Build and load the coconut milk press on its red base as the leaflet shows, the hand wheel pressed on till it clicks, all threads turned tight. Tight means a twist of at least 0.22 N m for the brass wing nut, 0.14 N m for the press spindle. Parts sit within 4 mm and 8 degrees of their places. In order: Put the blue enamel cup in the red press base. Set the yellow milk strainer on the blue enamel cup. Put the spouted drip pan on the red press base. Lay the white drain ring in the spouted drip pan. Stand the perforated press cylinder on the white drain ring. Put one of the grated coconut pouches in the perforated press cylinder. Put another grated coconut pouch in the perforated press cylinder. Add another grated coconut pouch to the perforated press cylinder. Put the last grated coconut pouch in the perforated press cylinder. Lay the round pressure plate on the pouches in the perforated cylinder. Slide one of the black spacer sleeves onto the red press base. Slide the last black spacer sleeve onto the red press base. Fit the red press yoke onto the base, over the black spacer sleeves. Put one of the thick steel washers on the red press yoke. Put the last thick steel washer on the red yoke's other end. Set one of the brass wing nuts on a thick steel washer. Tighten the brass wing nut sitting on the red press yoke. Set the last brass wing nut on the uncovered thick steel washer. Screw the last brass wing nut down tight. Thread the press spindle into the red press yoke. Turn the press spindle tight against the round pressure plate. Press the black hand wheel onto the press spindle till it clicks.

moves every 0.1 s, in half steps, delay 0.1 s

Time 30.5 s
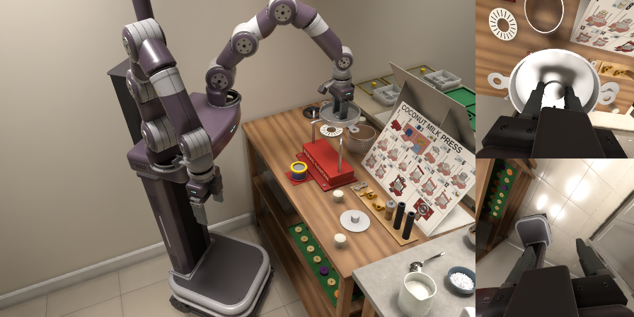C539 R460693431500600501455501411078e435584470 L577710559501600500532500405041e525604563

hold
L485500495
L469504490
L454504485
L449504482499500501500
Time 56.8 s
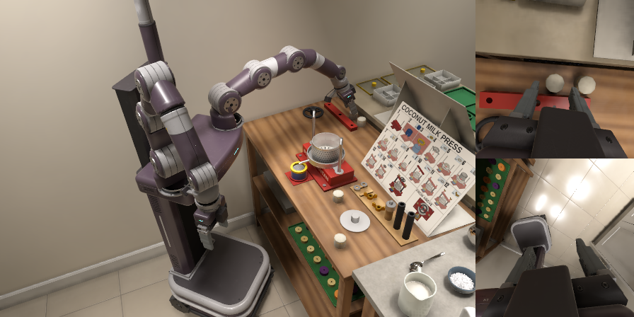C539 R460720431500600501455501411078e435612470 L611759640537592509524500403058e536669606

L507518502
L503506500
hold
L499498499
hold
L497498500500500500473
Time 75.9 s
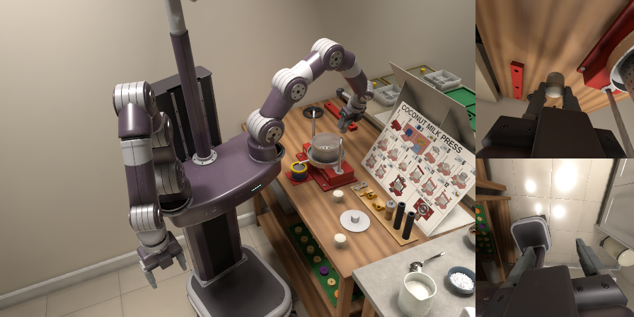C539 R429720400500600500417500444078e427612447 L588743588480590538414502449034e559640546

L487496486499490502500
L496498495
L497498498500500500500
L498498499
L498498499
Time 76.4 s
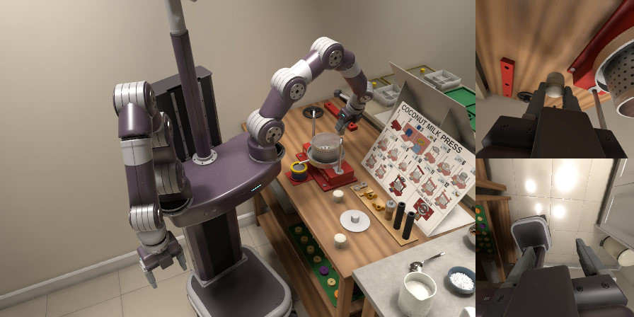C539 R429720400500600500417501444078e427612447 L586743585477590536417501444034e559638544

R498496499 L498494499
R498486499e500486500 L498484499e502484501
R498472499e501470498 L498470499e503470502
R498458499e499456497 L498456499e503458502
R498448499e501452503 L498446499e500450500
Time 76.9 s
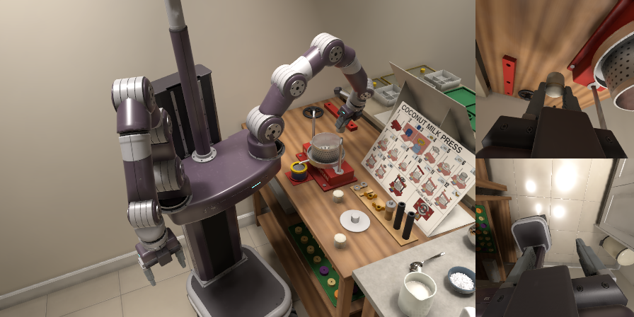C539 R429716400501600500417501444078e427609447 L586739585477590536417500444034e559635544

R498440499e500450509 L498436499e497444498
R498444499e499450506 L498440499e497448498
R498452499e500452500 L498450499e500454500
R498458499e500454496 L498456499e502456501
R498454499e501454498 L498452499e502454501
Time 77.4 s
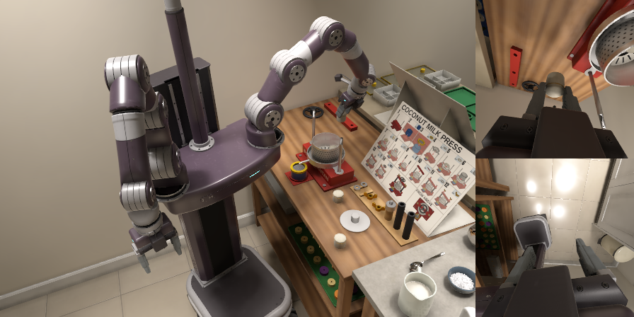C539 R429702400501600500417501444078e427596448 L586725585477591536417501444034e558621544

R498454499e500454500 L498450499e500454500
R497456498e500456500 L498454499e500456500
R497462498e500458496 L498460499e502460501
R498470499e501460489 L498468499e505466503
R498484499 Le503480502
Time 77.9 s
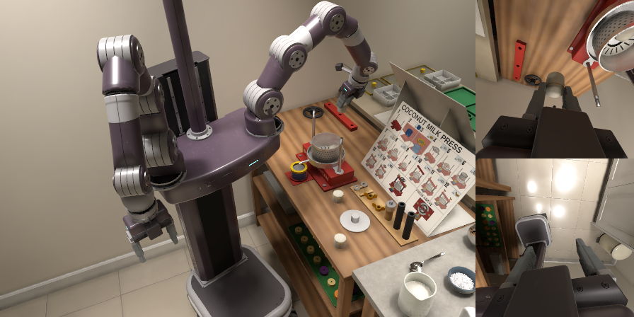C539 R429691400501600500417501444078e427584448 L586713585477591536417501444034e558610544

R498496499
hold
R498498499 L498494499
hold
L497496498
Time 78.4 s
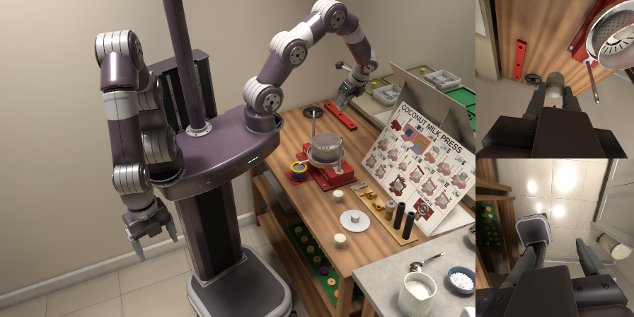C539 R429690400501600500417501444078e427581447 L586712585477591536417501444034e559607544

L485500482500492500500
L470504460500480500500
L448510430500466500500
L428514403499454502500
L419516391497446501500
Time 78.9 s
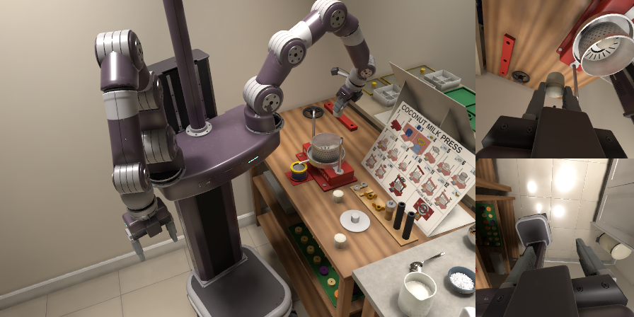C539 R429690400500600500417500444078e427581447 L578714575471590531428501430034e558606541

L419518391497446501500
L439524416497460501500
L464532450497476501500
L484526480497488501500
hold
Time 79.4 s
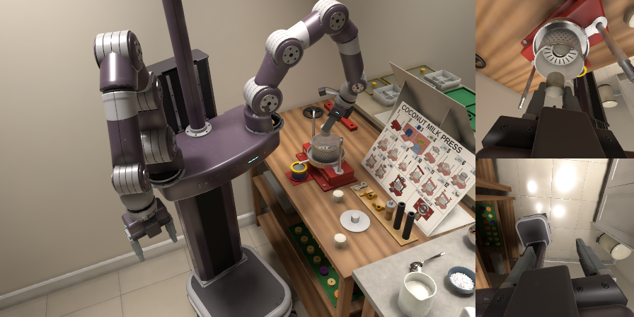C539 R429690400501600500417501444078e427581447 L563721555462590519456500410034e558605534

hold
hold
L486506504
L477514508
L474518510501500498500
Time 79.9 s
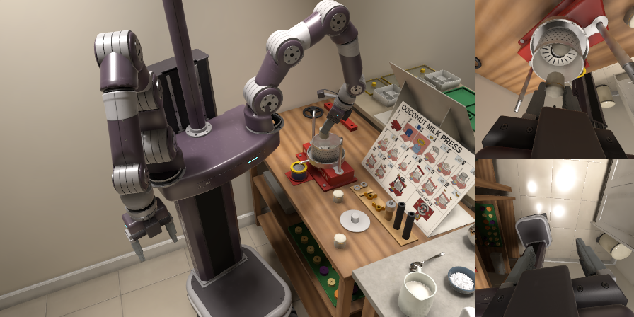C539 R429690400501600500417501444078e427581447 L562723555462591518457500410034e559606535

L476514510
L485510506
L495508502
L498508499
L498510499
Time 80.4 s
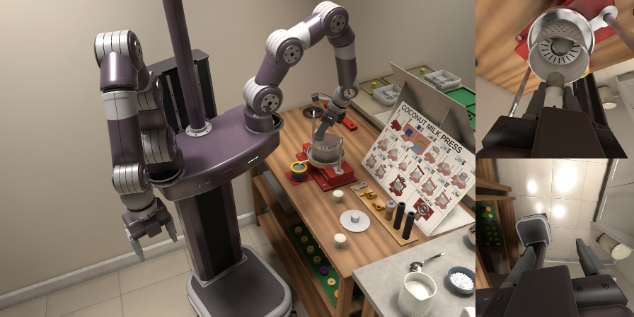C539 R429690400501600500417501444078e427581447 L558726557462591519457500410034e559608538

L498520499
L497534501
L497548501
L499554502
L498550499
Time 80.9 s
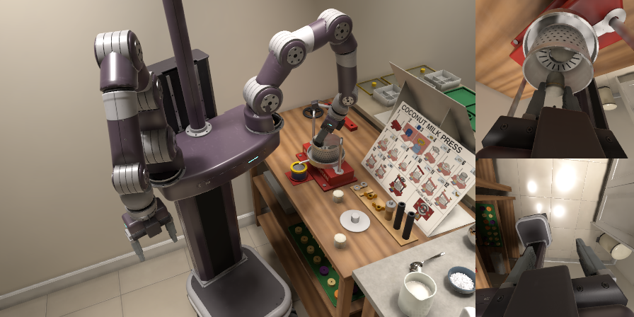C539 R429690400501600500417501444078e427581447 L557735557462591518457500410034e562614539

L498540499
L498526499
L500514500
L498506499
hold
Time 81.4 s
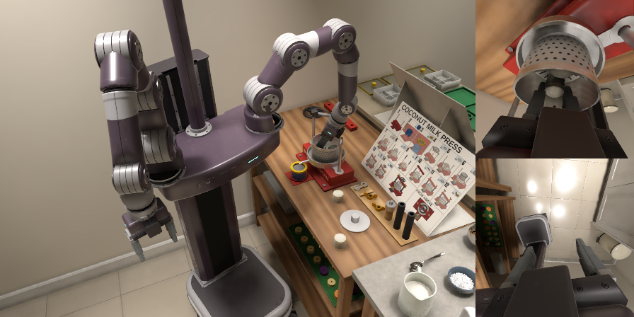C539 R429690400501600500417501444078e427581447 L558743557462591519457501410034e566623540

hold
hold
L500500500500500500500
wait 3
L498498499
hold
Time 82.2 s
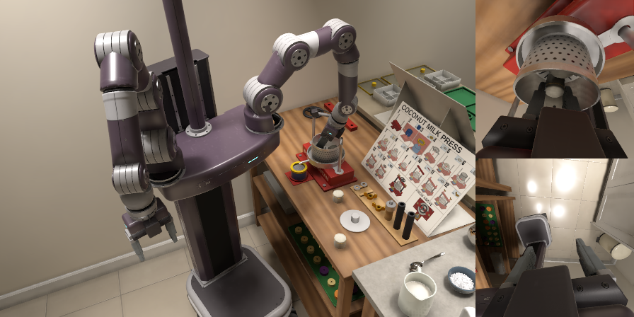C539 R429690400501600500417501444078e427581447 L558743557462590519457501410034e566623540

hold
hold
L500498500500500500510
L500498500500500500506
hold
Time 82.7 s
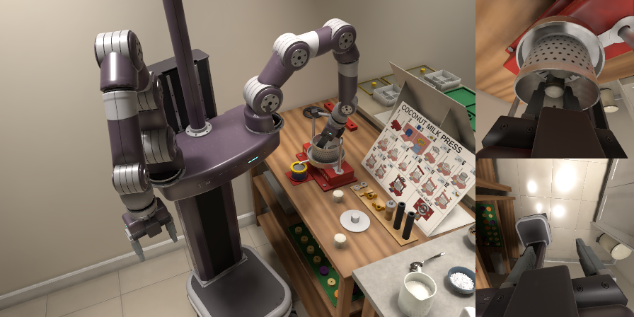C539 R429690400501600500417501444078e427581447 L558743557462591519457501410045e566623540

hold
L498496499
L497480498
L495458497499500497500
L492428489497498496500
L486416472495496493500
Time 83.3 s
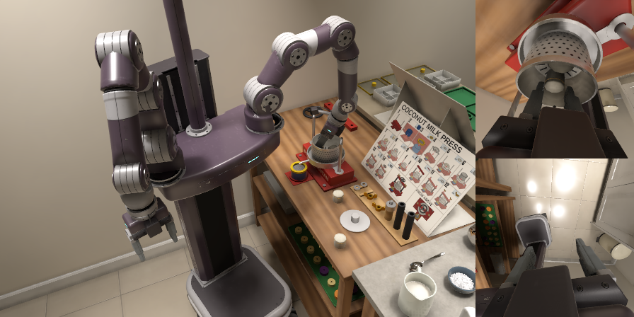C539 R429690400500600500417500444078e427581447 L558739557463591519457501410040e564619540

L472440434493494487500
L462474399492492482500
L469496380488492480500
L488502374488490477500
L518504377488490477500
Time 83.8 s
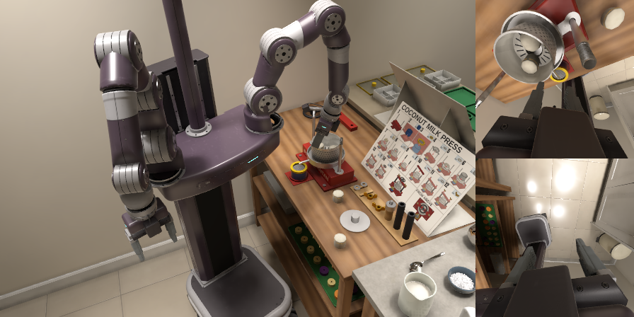C539 R429690400500600500417500444078e427581447 L552727538474596512461502408040e554603528

L544510385488490477500
L558532400487490479500
L560558417488490480500
L547584444491492483500
L527596467494496485500
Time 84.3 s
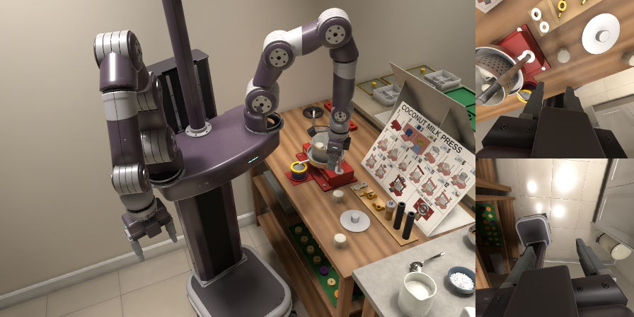C539 R429690400501600500417501444078e427581447 L563733511493600504469501405040e557607510

L508582486494498490500
L498552495495498493500
L498526499
hold
hold
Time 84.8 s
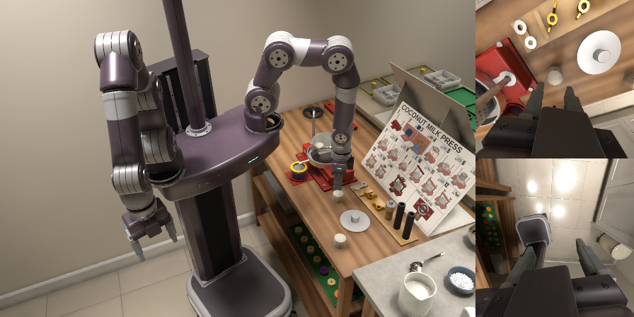C539 R429690400501600500417501444078e427581447 L566750506500600500472500404040e559623507

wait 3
L499500502
hold
hold
L500500500500500500518
hold
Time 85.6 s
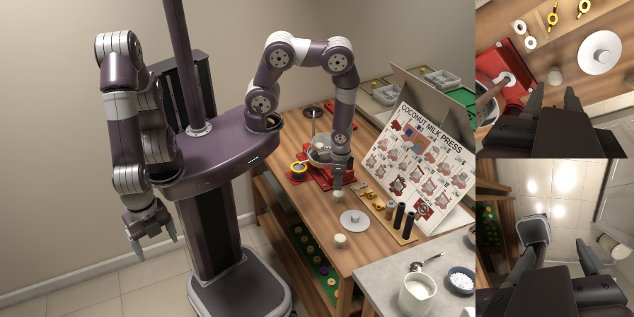C539 R429690400501600500417501444078e427581447 L566751506500600500472500404041e559624508

hold
L497508501
L499524502
L499538502
L500546500
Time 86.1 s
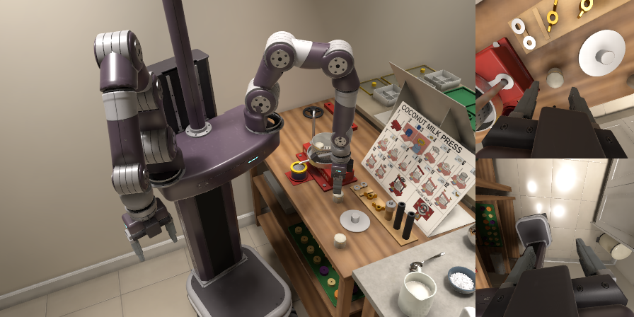C539 R429690400501600500417501444078e427581447 L566754506500600500472500404058e559626508

L500540500501500498500
L500526500
L497512501
hold
L500498500
